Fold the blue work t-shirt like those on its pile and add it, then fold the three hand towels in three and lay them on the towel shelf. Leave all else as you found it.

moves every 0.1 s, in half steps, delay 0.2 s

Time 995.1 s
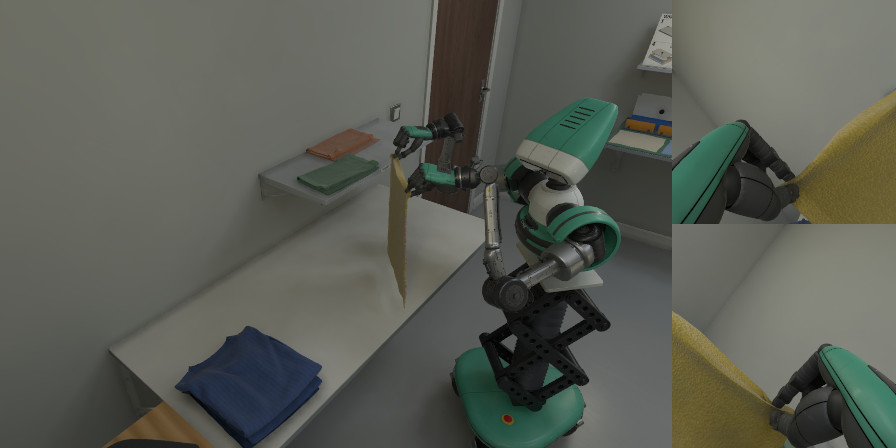C533 R548664615436575482428433479000t513533624i517549625m506545563r490543556l478542551e607717673 L550664552435574514573567485000t515464624i517450625m506455563r490457556l478458551e612719502

hold
hold
hold
hold
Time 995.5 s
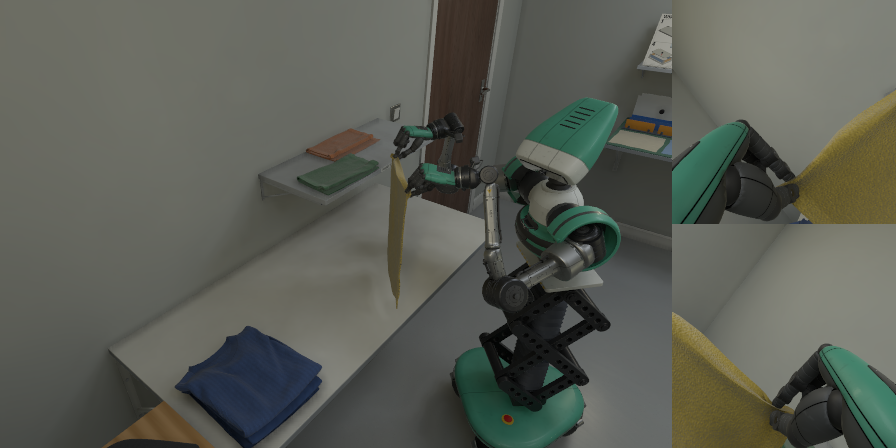C533 R548664615436575482428433479000t513533624i517549625m506545563r490543556l478542551e607717673 L550664552435574514573567485000t515464624i517450625m506455563r490457556l478458551e612719502

hold
hold
hold
hold
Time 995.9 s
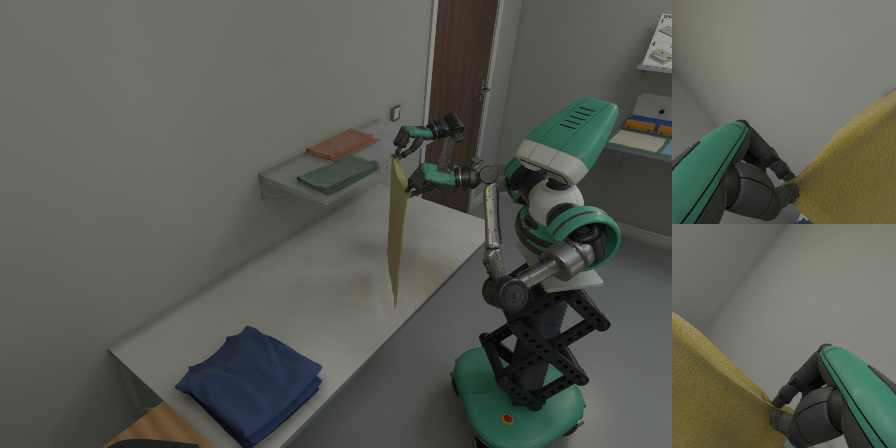C533 R548664615436575482428433479000t513533624i517549625m506545563r490543556l478542551e607717673 L550664552435574514573567485000t515464624i517450625m506455563r490457556l478458551e612719502

hold
hold
hold
B498500497
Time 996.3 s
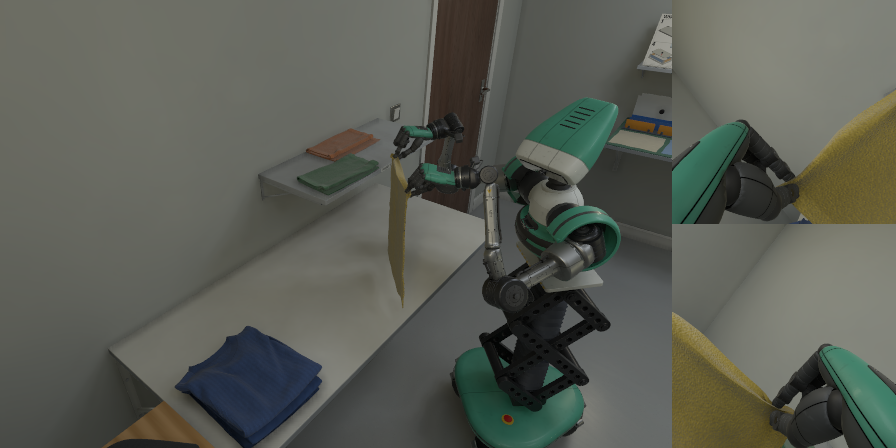C533 R548664615436575482428433479000t513533624i517549625m506545563r490543556l478542551e607717673 L550664552435574514573567485000t515464624i517450625m506455563r490457556l478458551e612719502

B492499489
B483498477
B474496464
B465496453
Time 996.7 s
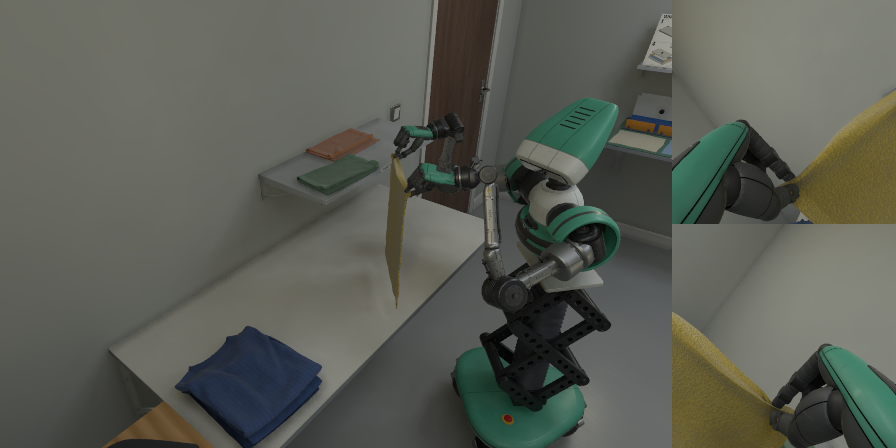C533 R548665617436575482428434480000t513533624i517549625m506545563r490543556l478542551e610717674 L550665553435574515573567484000t515464624i517450625m506455563r490457556l478458551e612719503

B458495443
L508496501 B452496435
B447495428
R502498498 B443496423
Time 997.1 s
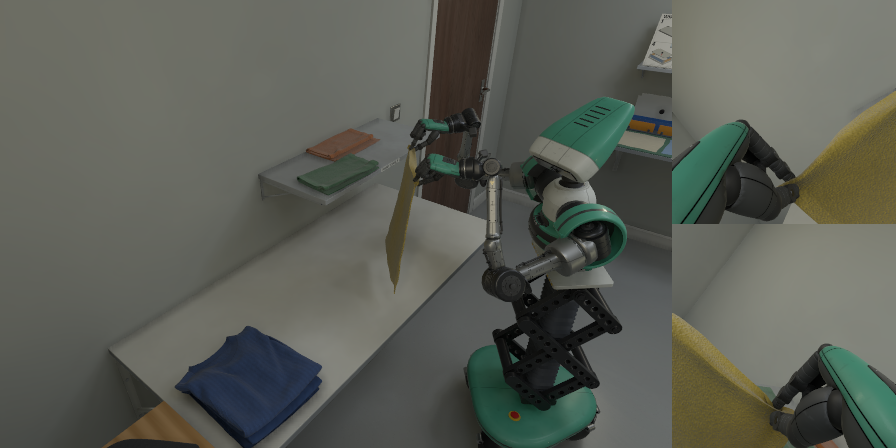C533 R571664639434575492426433491000t513533624i517549625m506545563r490543556l478542551e645717688 L563665577438574525569567473000t515464624i517450625m506455563r490457556l478458551e617719519

B442495420
B441496419
B442495421
B445496424
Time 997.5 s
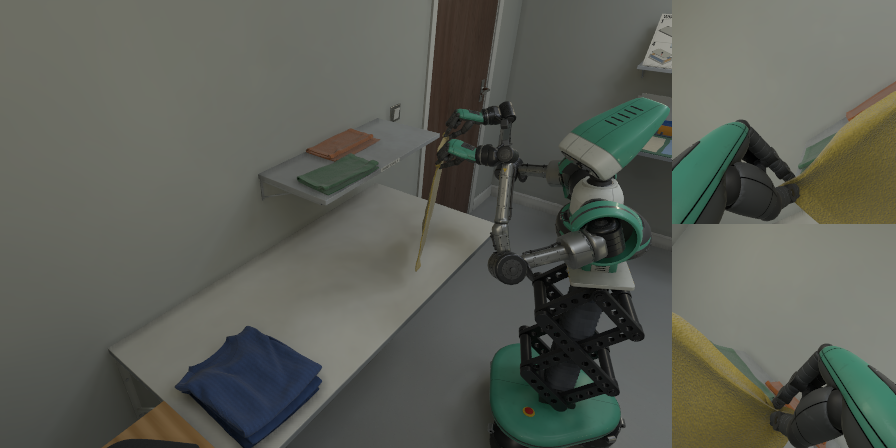C533 R609664665434575507426433508000t513533624i517548625m506545563r490543556l478542551e692717696 L587664606445574538561567458000t516464624i517450625m506455563r490457556l478458551e627719538

B449496430
B454496438
B461496447
B469496457
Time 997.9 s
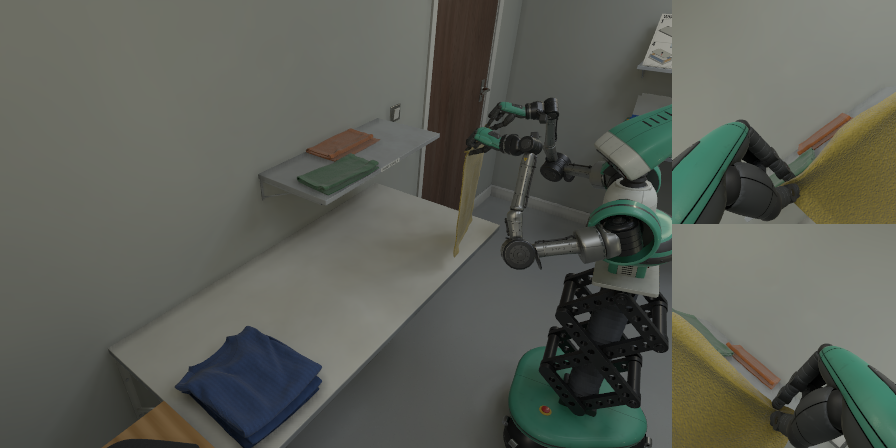C533 R646664680436574520429433522000t512533624i517548625m506545563r490543556l478542551e727717695 L613664626453574548552567447000t516464625i517450625m506455563r490457556l478458551e637719550

B478497468
B487498481
hold
hold
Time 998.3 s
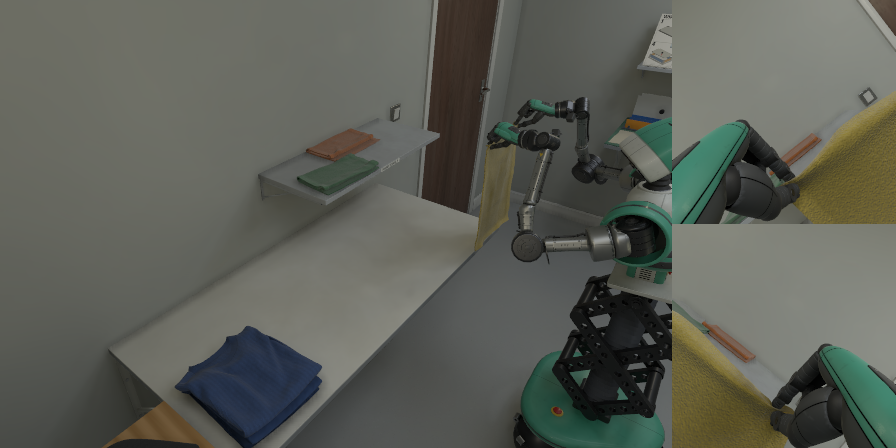C533 R672664685439574528433433531000t512533624i517548625m506545563r490543556l478542551e754717691 L633664636459574553545567441000t516464625i517450625m506455563r490457556l478458551e646719558

hold
hold
hold
hold
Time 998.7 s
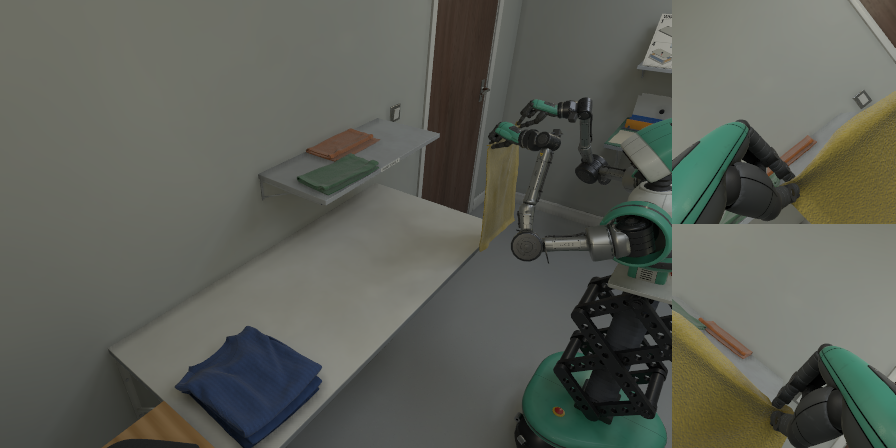C533 R673665686440575529433433532000t512533624i517548625m506545563r490543556l478542551e757717690 L633665638460574554544567440000t516464625i517450625m506455563r490457556l478458551e647719559

hold
hold
hold
R500500500
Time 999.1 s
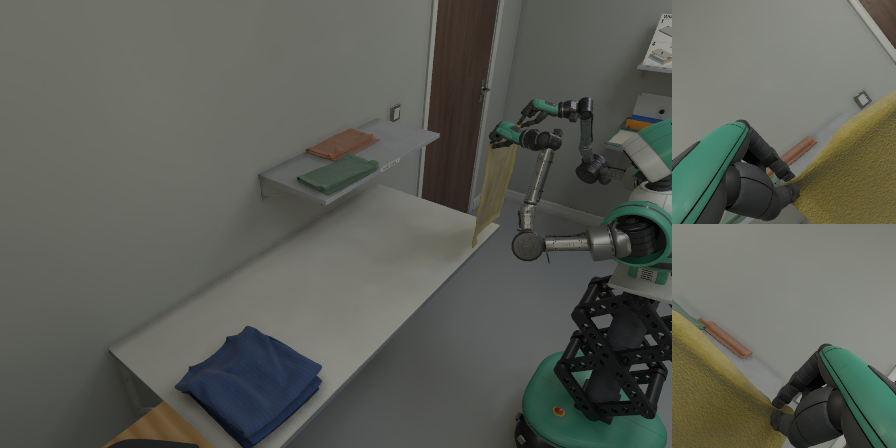C533 R674664686440574529433433532000t512533624i517548625m506545563r490543556l478542551e757717690 L634664637460574554544567440000t516464625i517450625m506455563r490457556l478458551e647719559

hold
R502504500 L502504500
R504516498 L502516498
R504528498 L502528498
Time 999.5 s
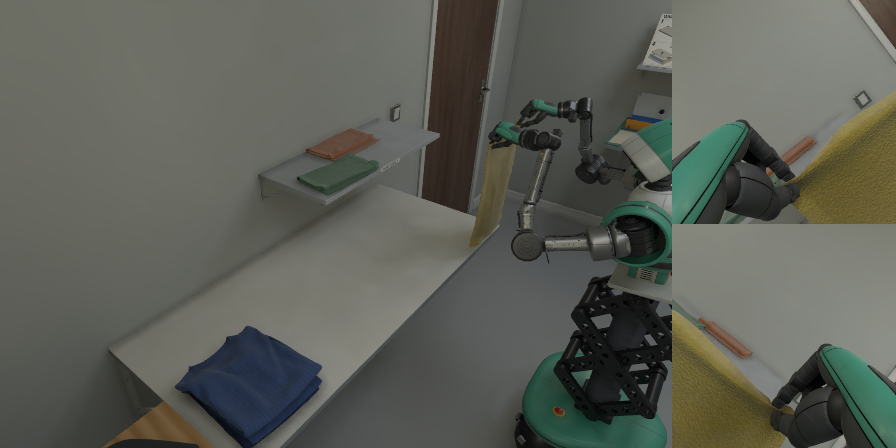C533 R673664686440575529433433532000t512533624i517548625m506545563r490543556l478542551e757717690 L633664637460574554544567440000t516464625i517450625m506455563r490457556l478458551e647719559

R504538500 L504538498
R506544499 L506544499
R508548499 L506548497
R508552497500500498500 L506552497498500498500
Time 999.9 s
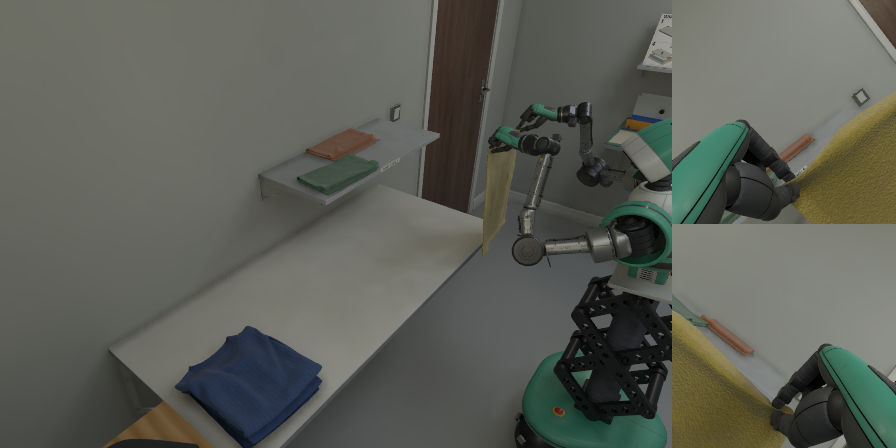C533 R674671686440574529433433532000t512533624i517548625m506545563r490543556l478542551e761723690 L634671637460574554544567440000t516464625i517450625m506455563r490457556l478458551e648725555

R506554497 L506554497
R506556499 L504556498
R508554499 L504554498
R508550499 L506550497498502500500
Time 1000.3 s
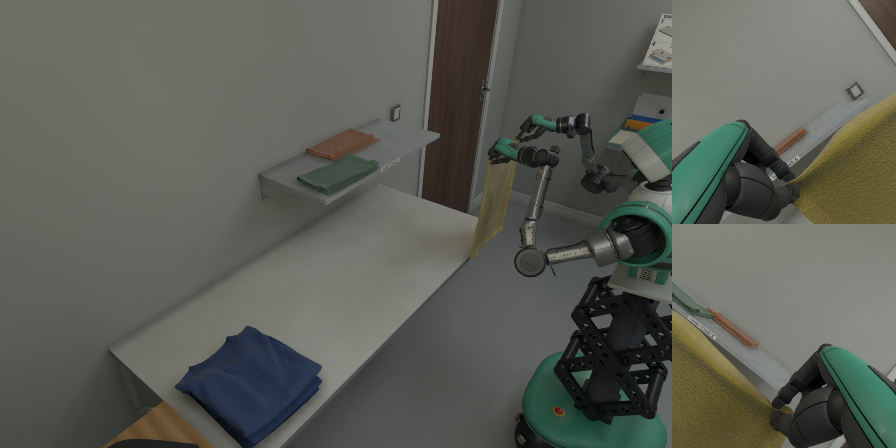C533 R675682686440575529432434532000t512533624i517548625m506545563r490543556l478542551e767731688 L635682637461575553545566440000t516464625i517450625m506455563r490457556l478458551e651734550

R506546497500502500500 L506546497
R506540497 L504540498
R504534500 L502534498
R504522500500500498500 L502522498
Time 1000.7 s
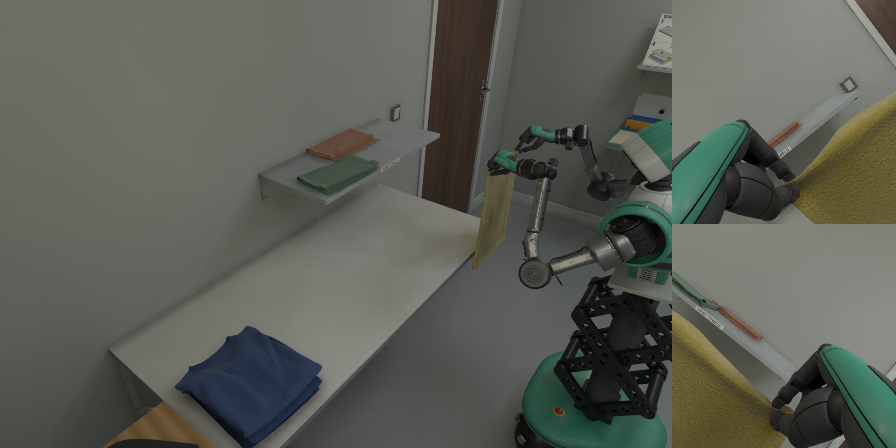C533 R676691685440575529433434532000t512533624i517548625m506545563r490543556l478542551e772737687 L636691637461575553544566439000t516464625i517450625m506455563r490457556l478458551e653739546

R502510500 L502510498
hold
hold
hold
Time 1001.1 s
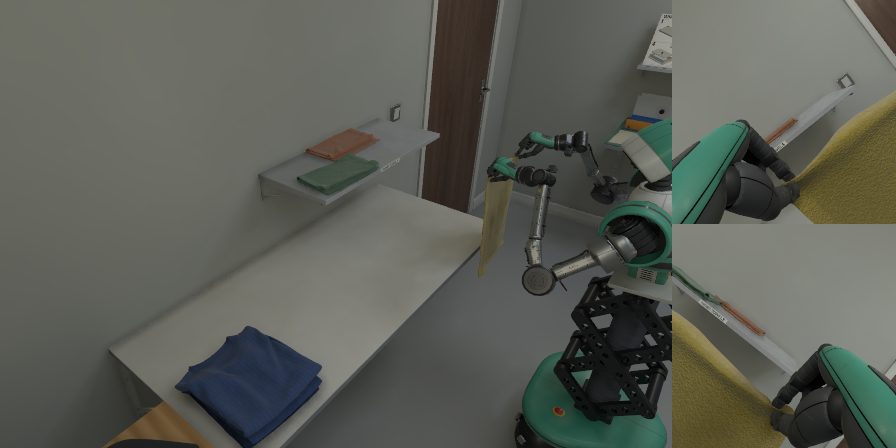C533 R677697685441575529432434533000t512533624i517548625m506545563r490543556l478542551e776739686 L636697636461575553544566439000t516464625i517450625m506455563r490457556l478458551e655742543

hold
hold
hold
hold
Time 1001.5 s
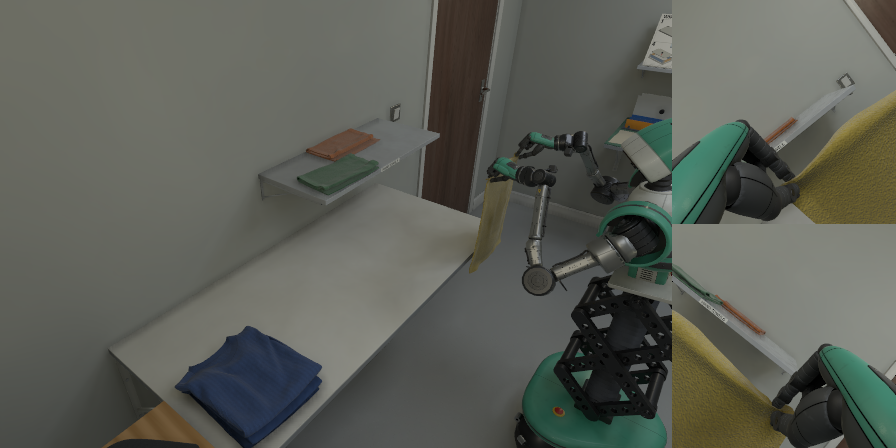C533 R677697685441575529432434533000t512533624i517548625m506545563r490543556l478542551e776739686 L636697636461575553544566439000t516464625i517450625m506455563r490457556l478458551e655742543

hold
hold
hold
hold
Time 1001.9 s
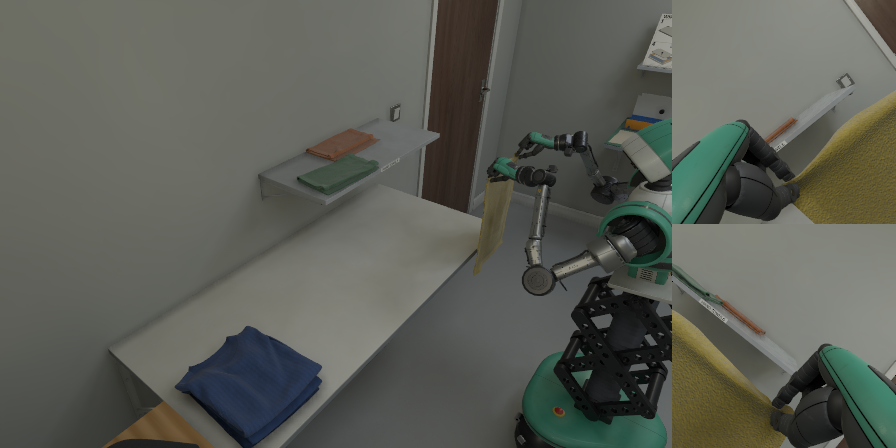C533 R677697685441575529432434533000t512533624i517548625m506545563r490543556l478542551e776739686 L636697636461575553544566439000t516464625i517450625m506455563r490457556l478458551e655742543

hold
hold
hold
hold
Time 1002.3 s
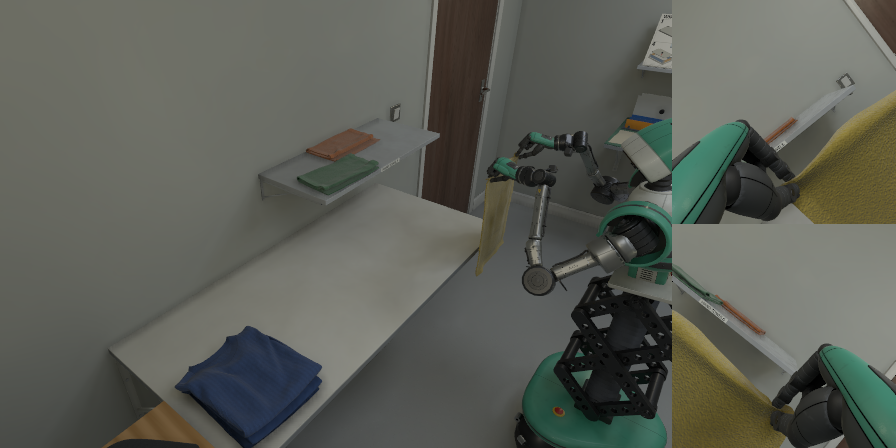C533 R677697685441575529432434533000t512533624i517548625m506545563r490543556l478542551e776739686 L636697636461575553544566439000t516464625i517450625m506455563r490457556l478458551e655742543

hold
hold
hold
hold
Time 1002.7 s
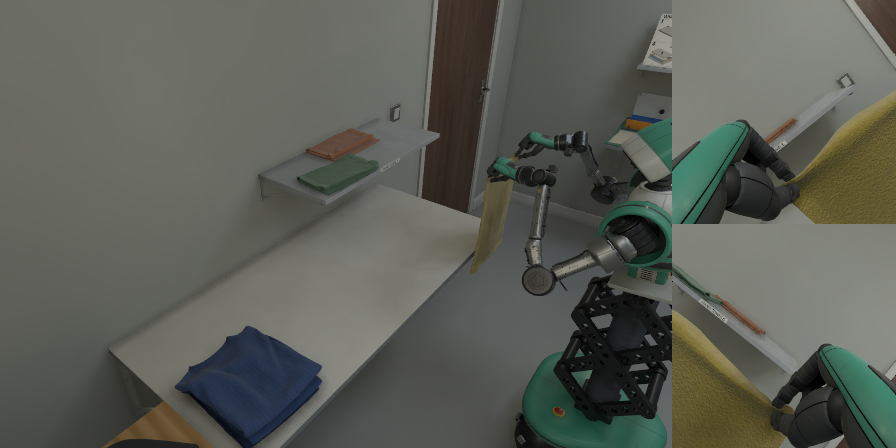C533 R677697685441575529432434533000t512533624i517548625m506545563r490543556l478542551e776739686 L636697636461575553544566439000t516464625i517450625m506455563r490457556l478458551e655742543

hold
hold
hold
hold
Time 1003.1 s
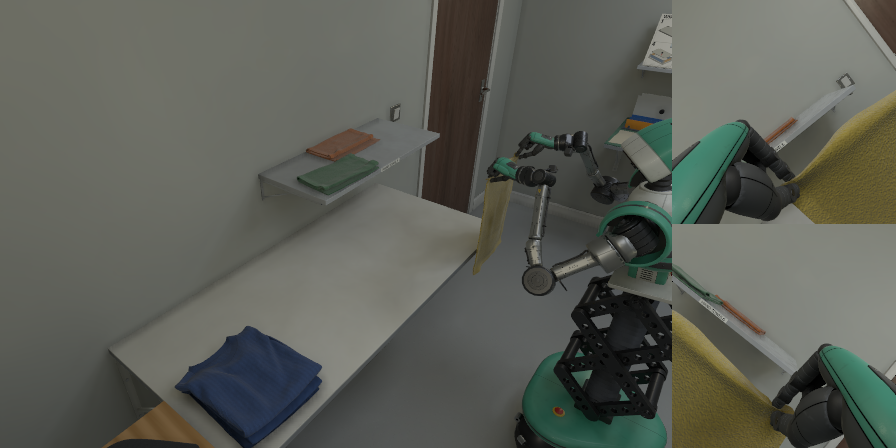C533 R677697685441575529432434533000t512533624i517548625m506545563r490543556l478542551e776739686 L636697636461575553544566439000t516464625i517450625m506455563r490457556l478458551e655742543

hold
hold
hold
hold
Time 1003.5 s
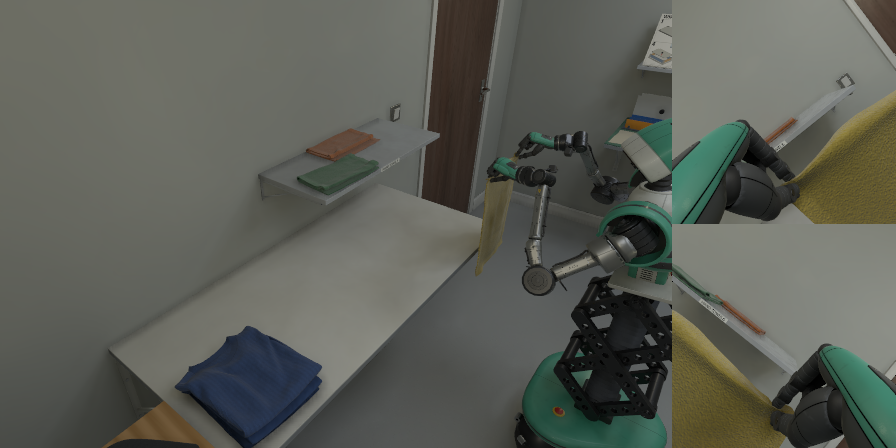C533 R677697685441575529432434533000t512533624i517548625m506545563r490543556l478542551e776739686 L636697636461575553544566439000t516464625i517450625m506455563r490457556l478458551e655742543

hold
hold
hold
hold
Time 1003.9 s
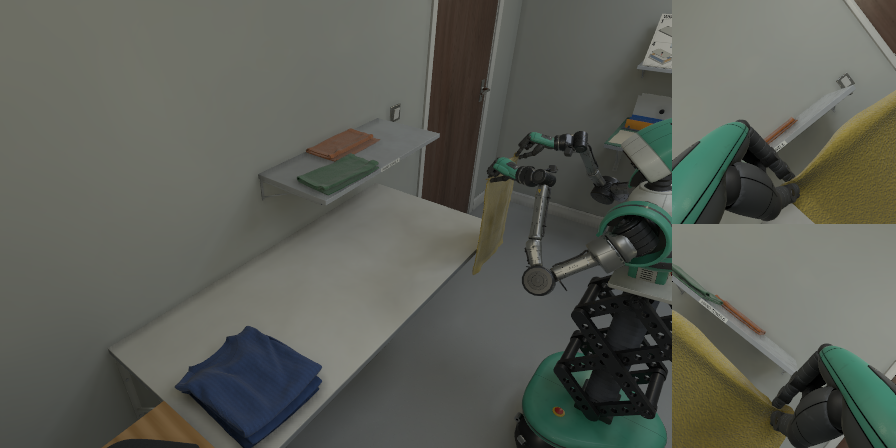C533 R677697685441575529432434533000t512533624i517548625m506545563r490543556l478542551e776739686 L636697636461575553544566439000t516464625i517450625m506455563r490457556l478458551e655742543

hold
hold
hold
hold
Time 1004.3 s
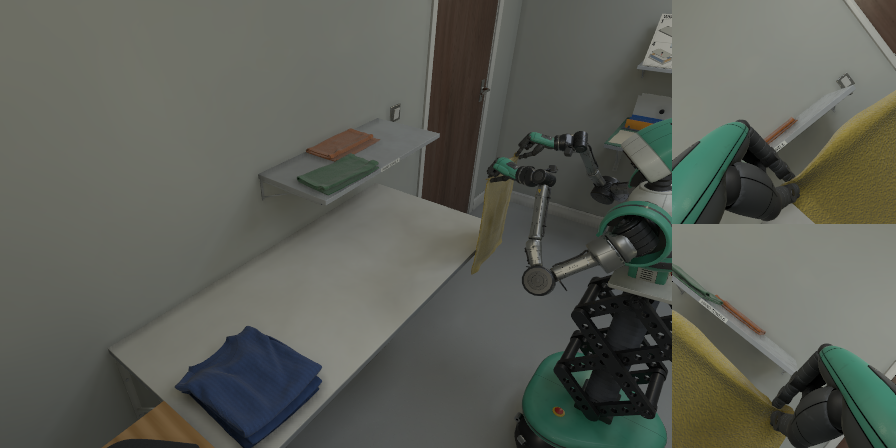C533 R677697685441575529432434533000t512533624i517548625m506545563r490543556l478542551e776739686 L636697636461575553544566439000t516464625i517450625m506455563r490457556l478458551e655742543

hold
hold
hold
hold
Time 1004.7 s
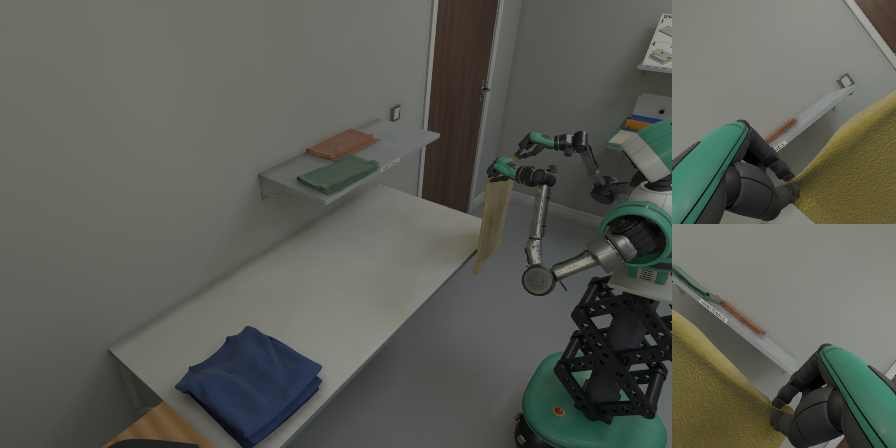C533 R677697685441575529432434533000t512533624i517548625m506545563r490543556l478542551e776739686 L636697636461575553544566439000t516464625i517450625m506455563r490457556l478458551e655742543

hold
hold
R496508504 L494508505
R491520509 L489520509
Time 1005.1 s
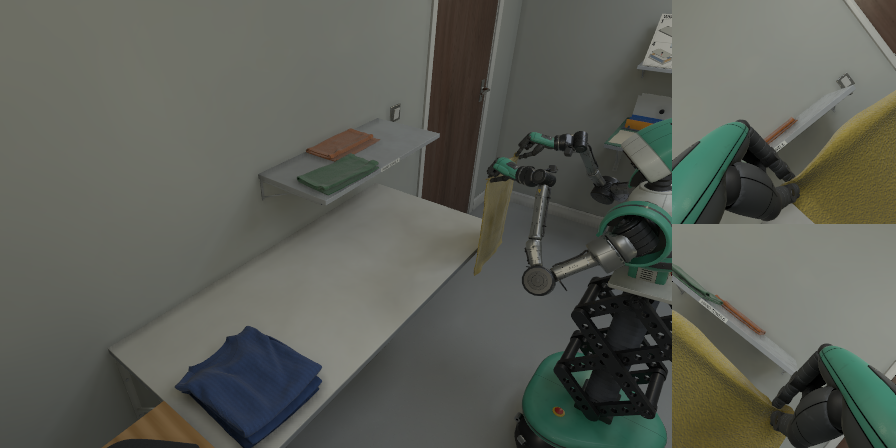C533 R677697685441575529432434533000t512533624i517548625m506545563r490543556l478542551e776739686 L636697636461575553544566439000t516464625i517450625m506455563r490457556l478458551e655742543

R485530513 L485528511
R483532516 L481532514
R481536516 L479538516500498498500
R480540518500502498500 L478542518
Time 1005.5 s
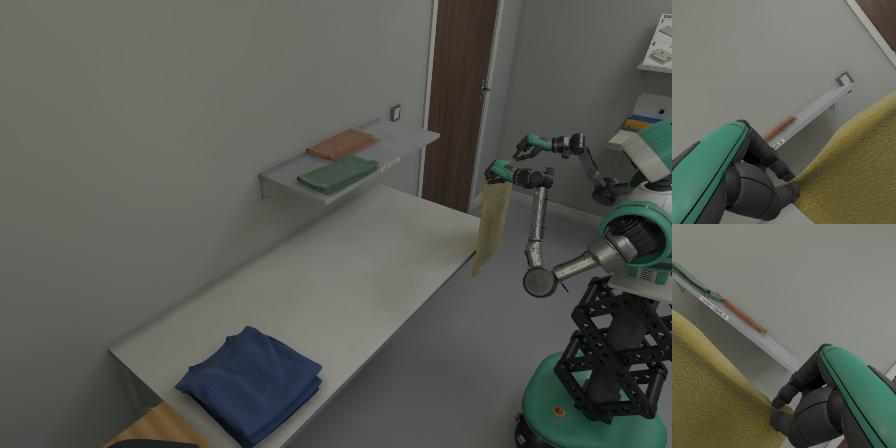C533 R675700687441576529432434533000t512533624i517548625m506545563r490543556l478542551e777741685 L634700638461575553544566439000t516464625i517450625m506455563r490457556l478458551e656744542

R476546520 L476544520
R472548523 L474546520498500500500
R472550525 L472550523498498500500
R472550525500502500500 L470552525
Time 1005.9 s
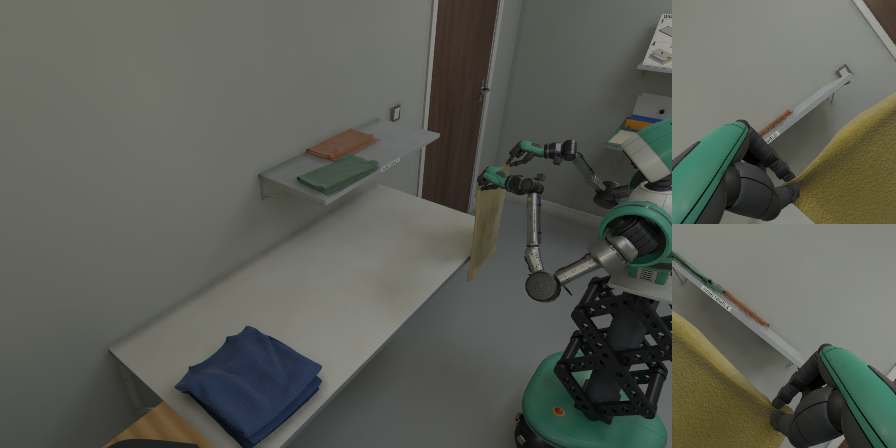C533 R671709691442576529432435534000t512533624i517548625m506545563r490543556l478542551e778744683 L630709642461576552545565439000t516464625i517450625m506455563r490457556l478458551e659747540

R472552525 L470552525
R470552525 L468550525
R468554527 L468550525500498500500
R470552527 L468550525
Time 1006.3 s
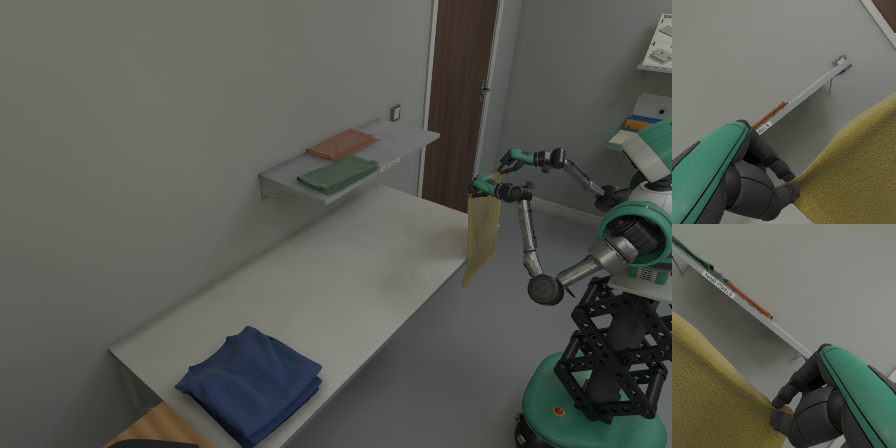C533 R664719696442576529432435535000t512533624i517548625m506545563r490543556l478542551e779748680 L624719647461577551546564439000t516464625i517450625m506455563r490457556l478458551e662750540

R470548527500502500500 L470548525
R472546525 L470546523
R472544523 L472544521
R474542522 L474542520
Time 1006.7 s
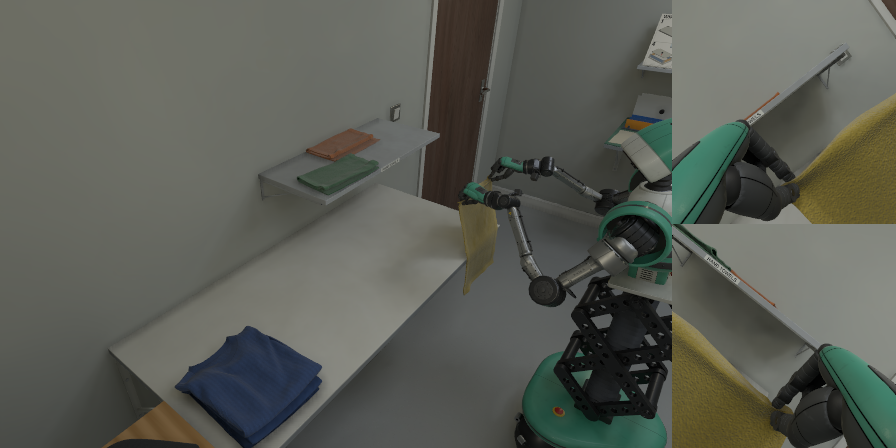C533 R658730701443576530432435535000t512533624i517548625m506545563r490543556l478542551e777750677 L617730653461577551547564439000t516464625i517450625m506455563r490457556l478458551e664752541

R478536520 L476536520500498500500
R480532518 L478530518
R483526516 L481526514
R487520511 L485522511
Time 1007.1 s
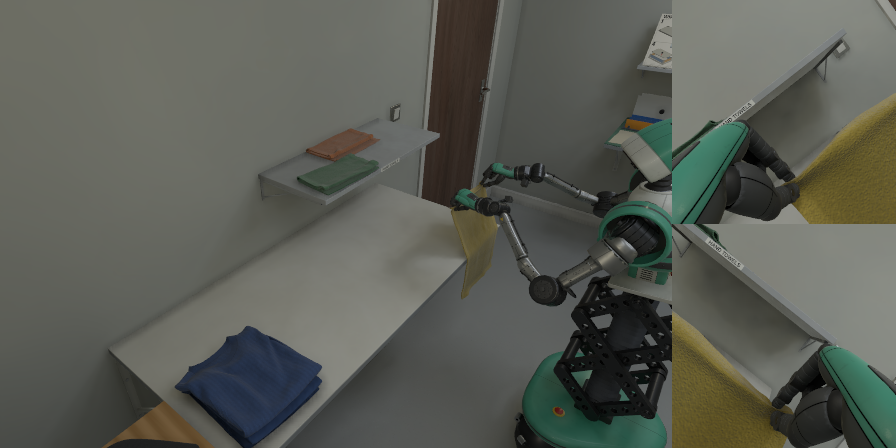C533 R652739706443576530432436536000t512533624i517548625m506545563r490543556l478542551e775752675 L612739657461577551547564439000t516464625i517450625m506455563r490457556l478458551e665753544

R493512507
L496502500
hold
L500498498
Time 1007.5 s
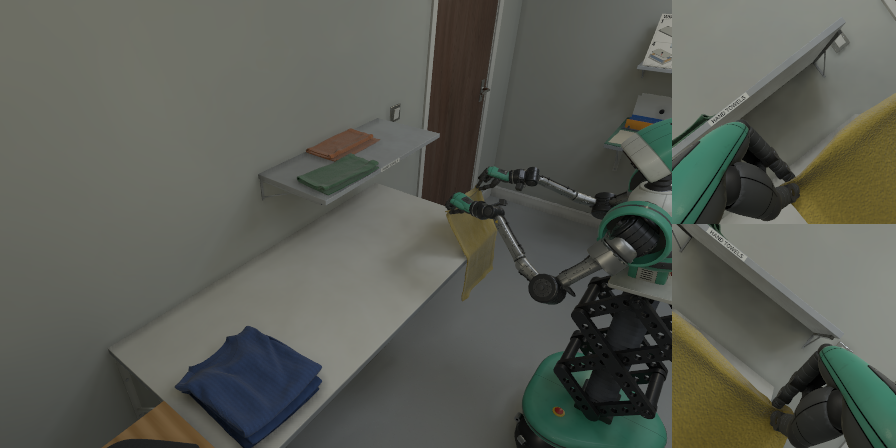C533 R649743708443576530432435536000t512533624i517548625m506545563r490543556l478542551e773752674 L609744660461577550547564439000t516464625i517450625m506455563r490457556l478458551e666754546

hold
hold
hold
B502500500
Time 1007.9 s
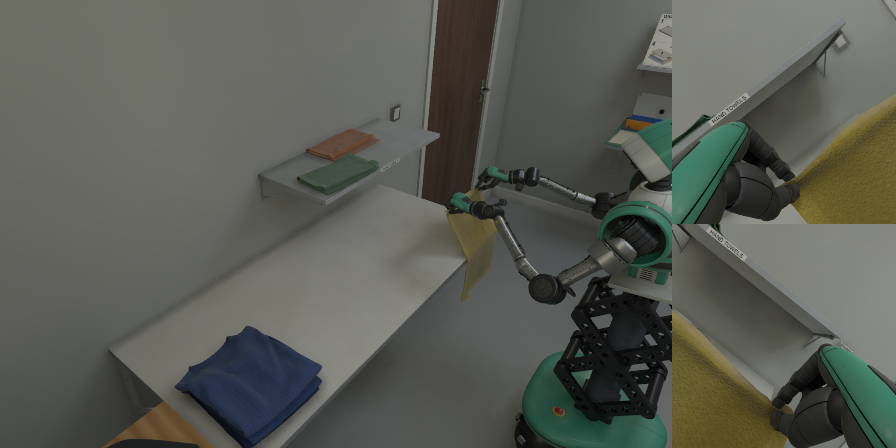C533 R649743708443576530433435535000t512533624i517548625m506545563r490543556l478542551e773752674 L608743660461577550547564440000t516464625i517450625m506455563r490457556l478458551e665754546

B506500500
B512500500
B518500500
B524500500
